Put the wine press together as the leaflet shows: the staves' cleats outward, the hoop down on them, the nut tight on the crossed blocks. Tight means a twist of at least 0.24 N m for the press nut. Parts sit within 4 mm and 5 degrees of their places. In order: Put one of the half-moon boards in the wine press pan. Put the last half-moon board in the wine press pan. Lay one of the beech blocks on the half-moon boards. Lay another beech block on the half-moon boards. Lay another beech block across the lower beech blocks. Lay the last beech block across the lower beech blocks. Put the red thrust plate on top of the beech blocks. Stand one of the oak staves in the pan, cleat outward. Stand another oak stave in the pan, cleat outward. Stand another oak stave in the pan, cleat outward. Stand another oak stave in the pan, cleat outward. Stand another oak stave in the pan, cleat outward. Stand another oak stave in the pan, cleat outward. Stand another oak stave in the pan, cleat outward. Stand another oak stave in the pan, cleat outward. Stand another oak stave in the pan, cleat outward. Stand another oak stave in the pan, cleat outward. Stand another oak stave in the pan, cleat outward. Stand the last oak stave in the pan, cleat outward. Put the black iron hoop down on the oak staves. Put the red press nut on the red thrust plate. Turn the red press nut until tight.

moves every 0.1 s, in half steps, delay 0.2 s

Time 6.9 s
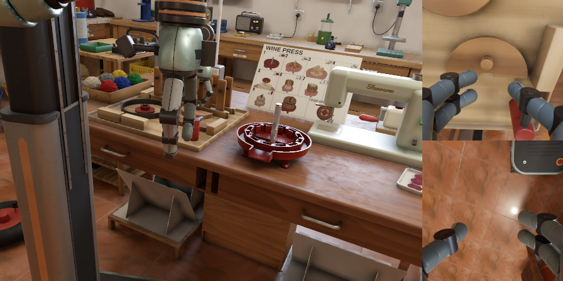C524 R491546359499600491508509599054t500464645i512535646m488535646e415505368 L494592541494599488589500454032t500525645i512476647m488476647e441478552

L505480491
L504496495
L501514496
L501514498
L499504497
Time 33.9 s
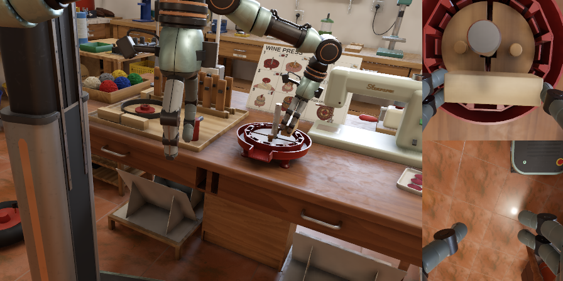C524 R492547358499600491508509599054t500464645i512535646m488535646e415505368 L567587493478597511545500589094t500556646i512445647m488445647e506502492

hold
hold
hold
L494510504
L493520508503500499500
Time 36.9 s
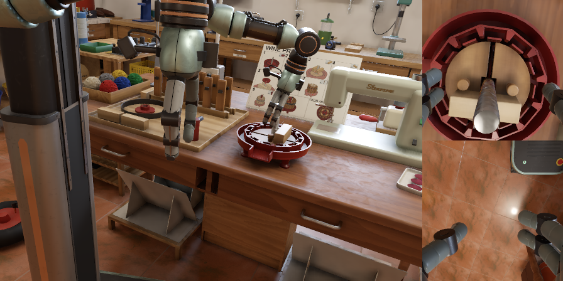C524 R492547358499600491508509599054t500464645i512535646m488535646e415505368 L552583503477597507527499596108t500563646i512438647m488438647e488509503

L404504572500404500500
L406504572497404501500
L406502572498404499500
L406502572500404500500
L412502566498410499500
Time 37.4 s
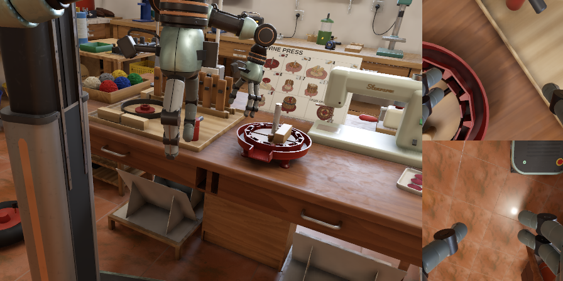C524 R492547359499600491508509599054t500464645i512535646m488535646e415505368 L527585522480597487443499582108t500563646i512438647m488438647e464501533

L428502557498434499500
L443502545498460499500
L461504531500480500500
L476502519
L488500509
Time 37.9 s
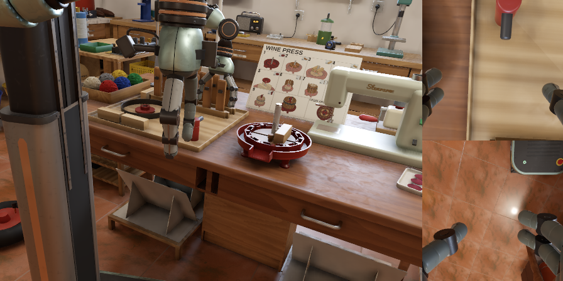C524 R491546359499600491508509599054t500464645i512535646m488535646e415505368 L509586536490597478409500542108t500563646i512438647m488438647e451483551

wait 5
L499498497
hold
hold
hold
B498503499
B491513499
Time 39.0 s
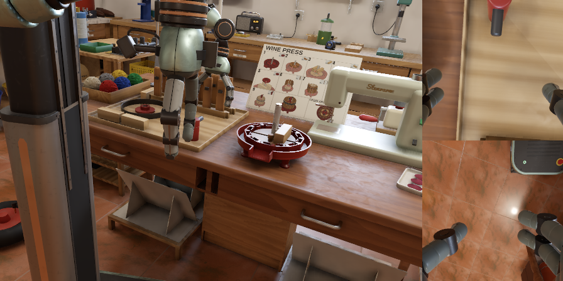C524 R492546359499600491508509599054t500464645i512535646m488535646e415505368 L508586537489597478409500542108t500563646i512438647m488438647e450482552

L498500499 B483525499
B475536499
B470544499
B468547499
B469545498
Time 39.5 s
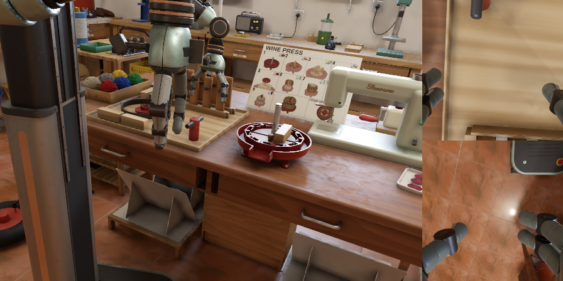C524 R484547373499600491509509599054t500464645i512535646m488535646e406505384 L501586552489597479410499543108t500563646i512438647m488438647e443482568

B473538498
B480528499
B489515500
hold
L505496491
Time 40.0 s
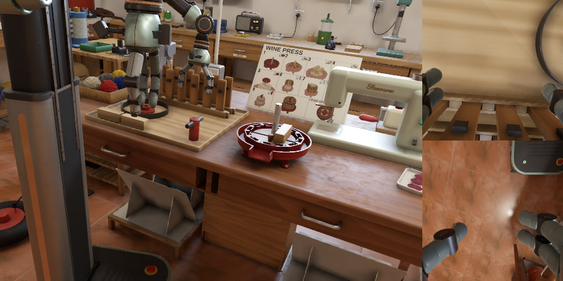C524 R472546394499600490509510599054t500464645i512535646m488535646e396505402 L490586573490597478410500543108t500563646i512438647m488438647e433482587

hold
hold
hold
hold
hold
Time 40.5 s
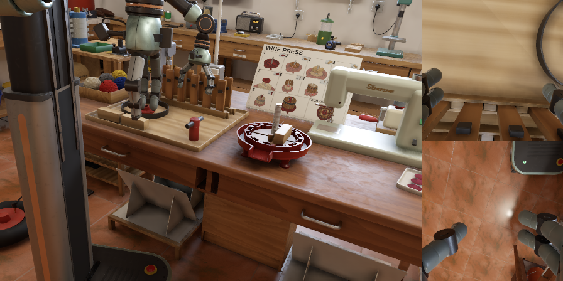C524 R474547392499600491509509599054t500464645i512535646m488535646e397505403 L492586571489597478410499543108t500563646i512438647m488438647e434482586

hold
hold
L481494495500500500500
L457492495496500499500
L425494496486500497500
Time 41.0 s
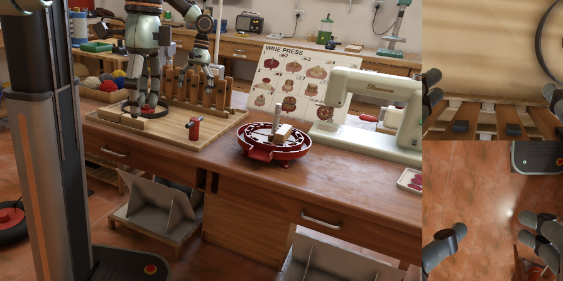C524 R474547393499600491509509599054t500464645i512535646m488535646e397505403 L490586571489597478410500543108t500563646i512438647m488438647e433481587

L402498495475498498500
L391500497466486500500
L397502501463474502500
L397506508461460507500
L389508513459444515500
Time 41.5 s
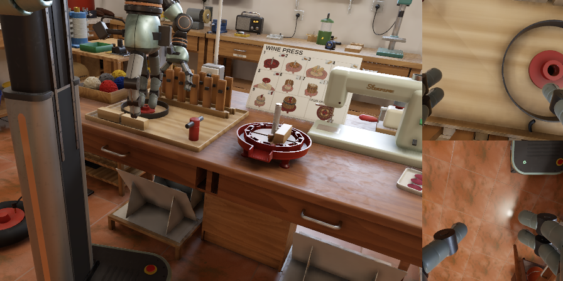C524 R473546393499600491509509599054t500464645i512535646m488535646e397505403 L466585571493589456406509533108t500563646i512438647m488438647e425467594

L382508521460432522500
L381510536471426528500
L394512551488428532500
L407514575506426536500
L436514594523426536500
